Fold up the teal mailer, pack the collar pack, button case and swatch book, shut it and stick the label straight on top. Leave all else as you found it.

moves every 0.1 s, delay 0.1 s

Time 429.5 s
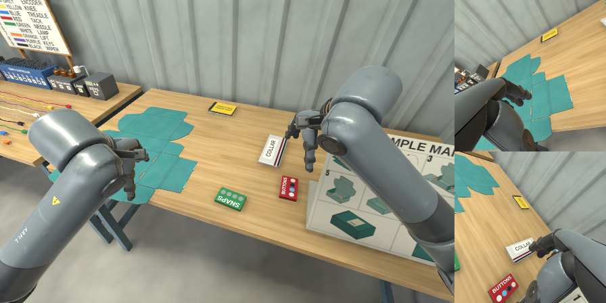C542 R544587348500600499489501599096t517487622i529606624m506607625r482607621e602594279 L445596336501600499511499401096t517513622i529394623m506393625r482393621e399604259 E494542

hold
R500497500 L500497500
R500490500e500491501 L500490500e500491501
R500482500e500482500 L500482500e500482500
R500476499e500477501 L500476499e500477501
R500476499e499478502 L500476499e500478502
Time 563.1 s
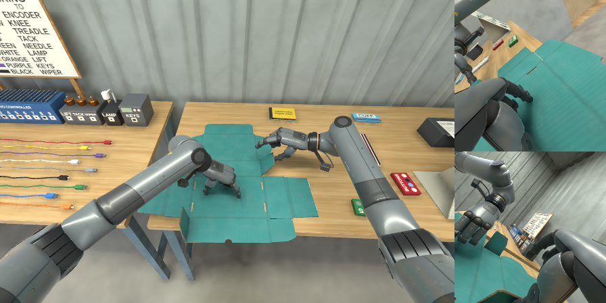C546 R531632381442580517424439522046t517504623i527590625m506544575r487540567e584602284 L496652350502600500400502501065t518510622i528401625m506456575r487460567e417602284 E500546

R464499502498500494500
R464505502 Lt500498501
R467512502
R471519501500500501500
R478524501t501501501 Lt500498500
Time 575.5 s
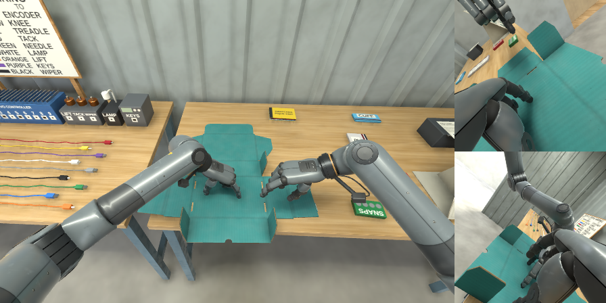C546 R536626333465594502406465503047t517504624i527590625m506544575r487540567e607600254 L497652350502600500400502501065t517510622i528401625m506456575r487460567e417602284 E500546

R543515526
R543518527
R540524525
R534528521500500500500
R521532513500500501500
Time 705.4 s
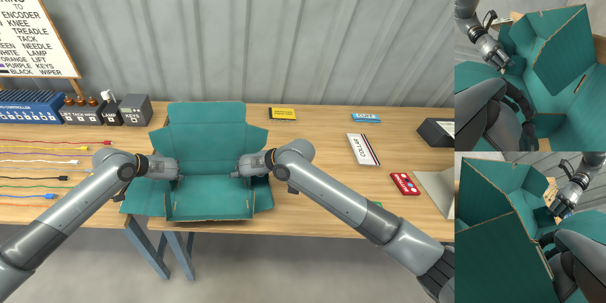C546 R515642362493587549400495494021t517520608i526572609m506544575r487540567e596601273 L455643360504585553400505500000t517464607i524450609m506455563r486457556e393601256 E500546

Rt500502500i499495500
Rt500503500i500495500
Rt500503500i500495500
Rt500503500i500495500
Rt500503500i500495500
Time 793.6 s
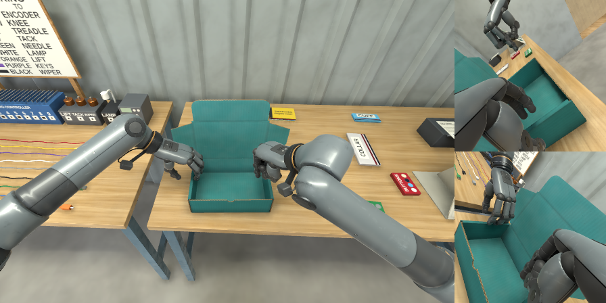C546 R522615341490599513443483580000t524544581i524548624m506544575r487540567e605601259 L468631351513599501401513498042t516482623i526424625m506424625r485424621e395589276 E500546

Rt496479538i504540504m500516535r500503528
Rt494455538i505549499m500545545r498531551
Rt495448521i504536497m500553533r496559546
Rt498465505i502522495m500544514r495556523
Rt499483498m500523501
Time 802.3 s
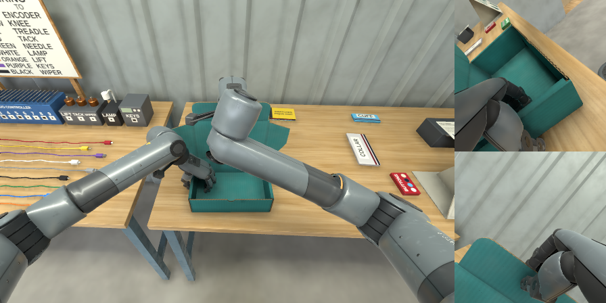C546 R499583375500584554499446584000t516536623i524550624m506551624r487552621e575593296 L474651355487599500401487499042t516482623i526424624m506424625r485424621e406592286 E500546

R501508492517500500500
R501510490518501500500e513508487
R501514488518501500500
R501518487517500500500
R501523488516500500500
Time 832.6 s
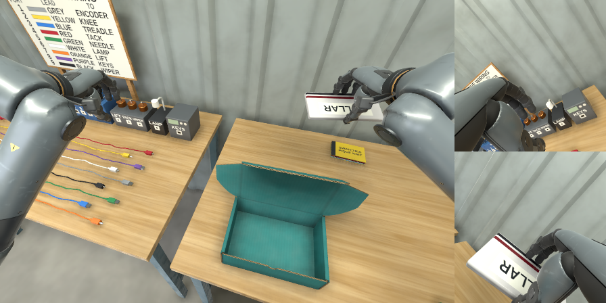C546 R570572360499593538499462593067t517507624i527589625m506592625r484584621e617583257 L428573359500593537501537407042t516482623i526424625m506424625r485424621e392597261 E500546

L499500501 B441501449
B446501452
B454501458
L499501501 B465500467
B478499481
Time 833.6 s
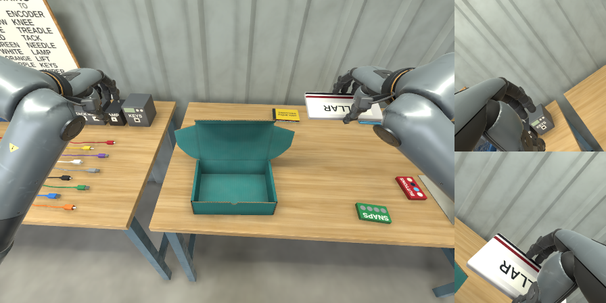C546 R570572360499593538499462593067t517507624i527589625m506592625r484584621e618583257 L428573359500593537501537407042t516482623i526424625m506424625r485424621e393597260 E500546

hold
hold
Rt501519499r500499500
hold
hold
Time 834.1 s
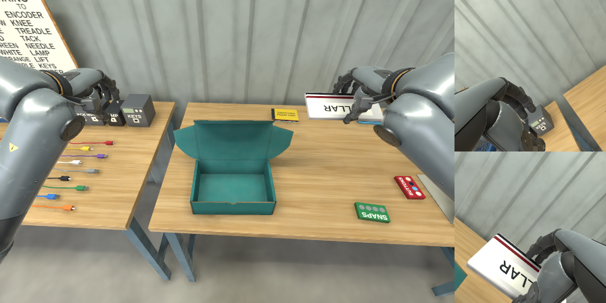C546 R570572360499593538499462593067t517507624i527589625m506592625r484584621e618583257 L428573359500593537501537407042t516482623i526424625m506424625r485424621e392597261 E500546

R496520493496500500500 B500500500
R492541488491500500500
R490549487489500500500
R490548486489500500500
R490548486488501500500
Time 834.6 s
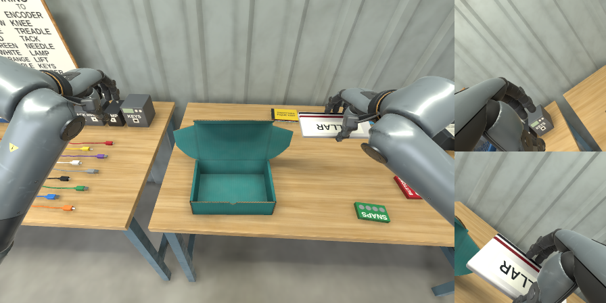C546 R567586356500596528499472596067t516507624i527589625m506592625r484583621e617587254 L428573359500593537501537407042t516482623i526424625m506424625r485424621e392597261 E500546

R490548486488501500500
R488548487489500500500
R484546488489500500500
R474540491490500500500
R463532494493500500500
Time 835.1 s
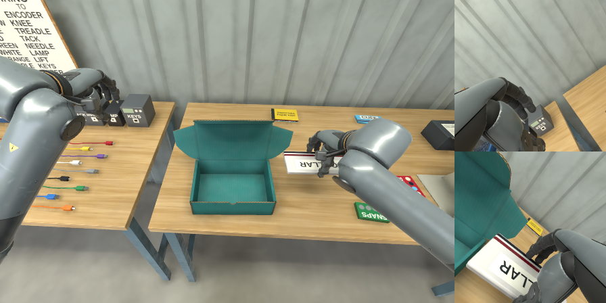C546 R560612348500600507500493600067t516507624i527589625m506592625r484583621e614592252 L428573359500593537501537407042t516482623i526424625m506424625r485424621e392597261 E500546

R455520499497500500500
R450510502
R448504504
R448502505
R448502505e468508532
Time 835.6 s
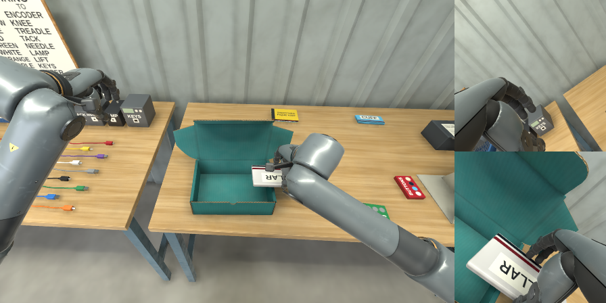C546 R536623347500600500500500600067t516507624i527589625m506592625r484583621e602601265 L428573359500593537501537407042t516482623i526424625m506424625r485424621e392597261 E500546

R448502505e467506530
R448502505e464505528
R450505504e463504524
R460515504
R472526505
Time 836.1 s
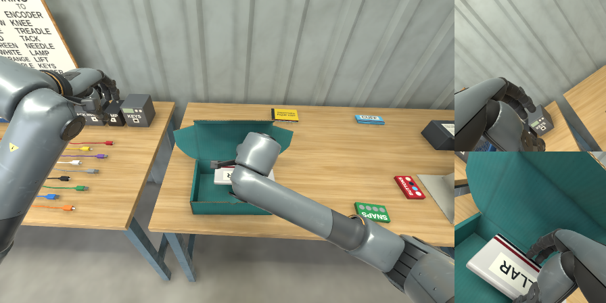C546 R508624349501600500500500600067t516507624i527589625m506592625r484583621e583604281 L428573359500593537501537407042t516482623i526424625m506424625r485424621e392597261 E500546

R486535505500500501500
R497539504
R502538503
R502533502
R501525501e502502496
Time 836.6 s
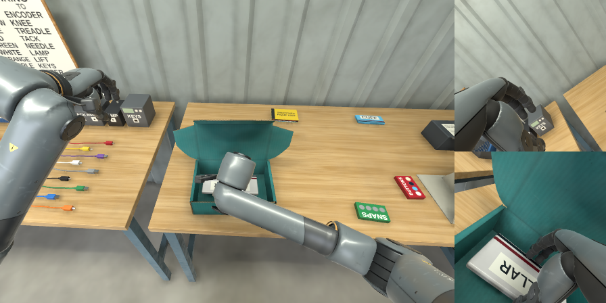C546 R500642352500600500500500600067t516507624i527589625m506592625r484583621e577608280 L428573359500593537501537407042t516482623i526424625m506424625r485424621e392597261 E500546

R500518500
R501509500
R501506499
hold
hold
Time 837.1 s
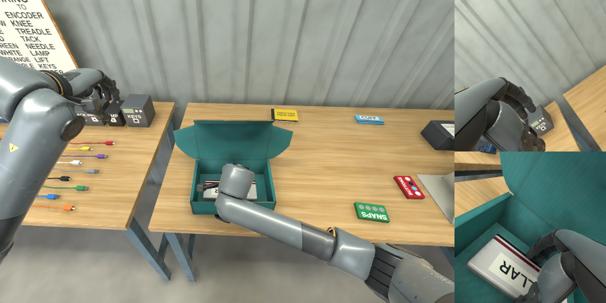C546 R500649353500600502500498600067t516507624i527589625m506592625r484583621e577609279 L428573359500593537501537407042t516482623i526424625m506424625r485424621e392598262 E500546

R501503499t502514499i499491500m500493499r500501500
R501500499t501505500i500497500m500498500
Rt500499500i500501500m500501500
R500500500t500498500i500501500m500501500r500501500
Rt500498500i500502500m500502500r500502500
Rt500498500i500503500m500503500r500503500
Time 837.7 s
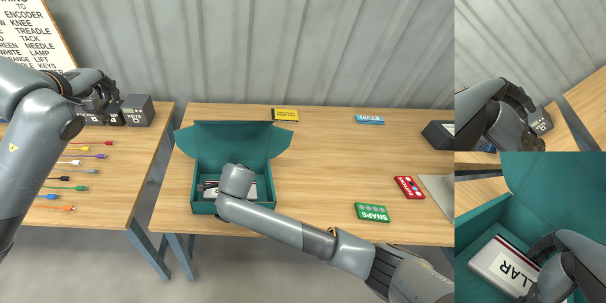C546 R500649352500600501500499600070t516505624i528590625m506593624r484584621e577609278 L428573359500593537501537407042t516482623i526424625m506424625r485424621e392598261 E500546

Rt500493500i501507500m500507500r499507500
Rt500489500i501510500m500511500r499513500
Rt501490499i501509499m500507500
Ri501506499m500502500r499509500
Ri500501500r500505500
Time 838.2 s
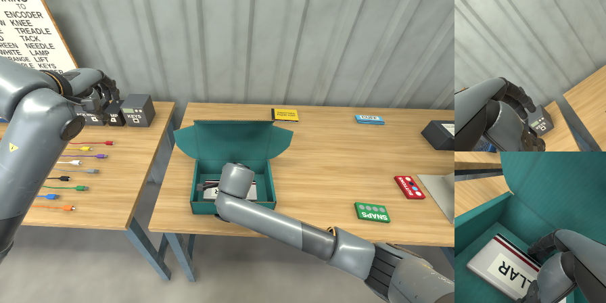C546 R500649352500600500500500600091t516494624i529601625m506603625r483597621e577609278 L428573359500593537501537407042t516482623i526424625m506424625r485424621e392597261 E500546

Rt500498500
hold
hold
hold
R500481499t500498499i500502499m500503500r500503500
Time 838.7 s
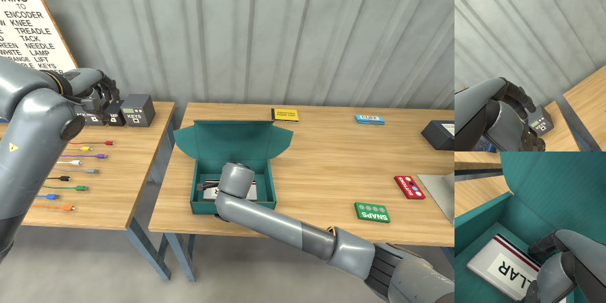C546 R500649352500600500500500600094t517491623i529602625m506603625r483602621e577609278 L428573359500593537501537407042t516482623i526424625m506424625r485424621e392597261 E500546

R500462498t500496499i500504499m500505500r500505500
R501454498m500504500
R503456498e502490512
R516465498r500501500
R532475496
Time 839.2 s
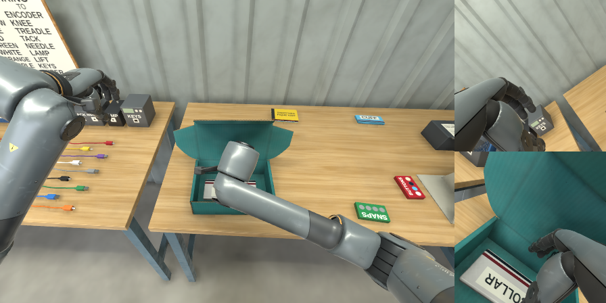C546 R502630351500600501500499600096t517487622i529604624m506607625r482606621e578606282 L428573359500593537501537407042t516482623i526424625m506424625r485424621e393598261 E500546

R545486494i500502499
R553493493
R555496493
R554496494e538488471
R554496494
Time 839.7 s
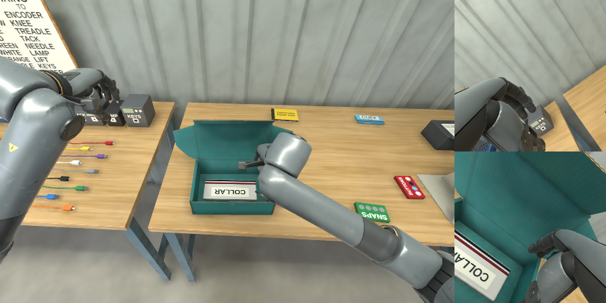C546 R530623348499600500500500600096t517487622i529602625m506607625r482607621e599601269 L428573359500593537501537407042t516482623i526424625m506424625r485424621e392598261 E500546

R555496494
R554497494
R555496496
R554496499500500498500
R554497501
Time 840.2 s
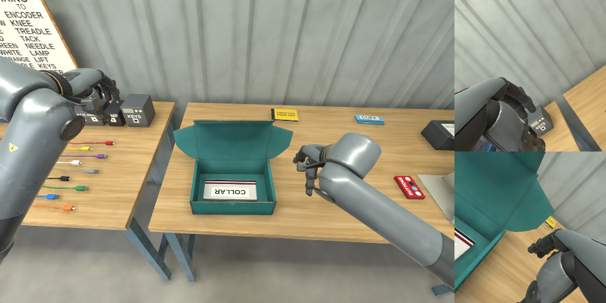C546 R558621346500600500500500600096t517487622i529602625m506607625r482607621e612594254 L428573359500593537501537407042t516482623i526424625m506424625r485424621e392598261 E500546

R554498503500501497500
R554498505500501496500e514480481
R554498507500500496500
R554498507501500497500
R554498507501501497500
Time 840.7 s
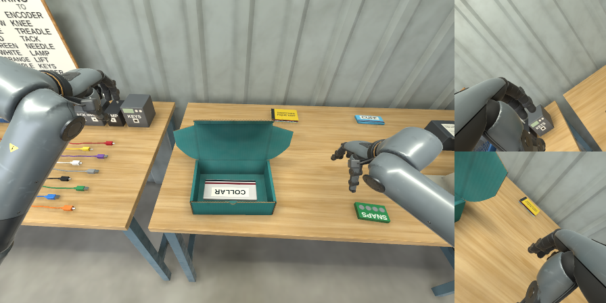C546 R587620349505600501500499600096t517487622i529602625m506607625r482607621e620584242 L428573359500593537501537407042t516482623i526424625m506424625r485424621e392598261 E500546

R554498506500501497500
R554497507500500496500
R554498507501500496500
R553498507501501497500
R554498506500501497500
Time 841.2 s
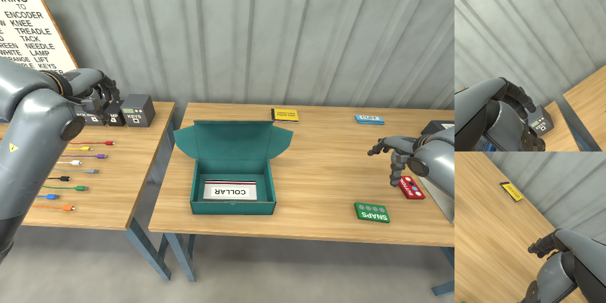C546 R617619352511599502501498600096t517487622i529602625m506607625r482607621e623578238 L428573359500593537501537407042t516482623i526424625m506424625r485424621e392598261 E500546

R554498507500500497500
R553499507501500496500
R551506506501501496500
R547517505501501497500
R532533504
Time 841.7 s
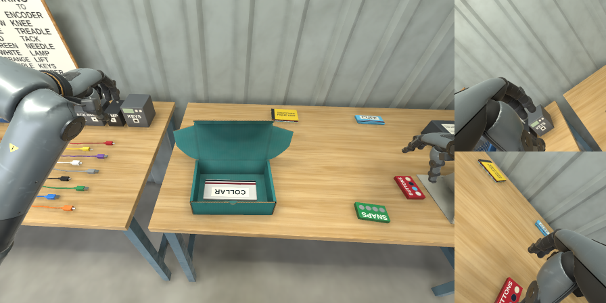C546 R646621356516599502501498600096t517487622i529602625m506607625r482607621e624575242 L428573359500593537501537407042t516482623i526424625m506424625r485424621e392598261 E500546

R517544502
R506531500500500499500
R501511499
R499501499
hold
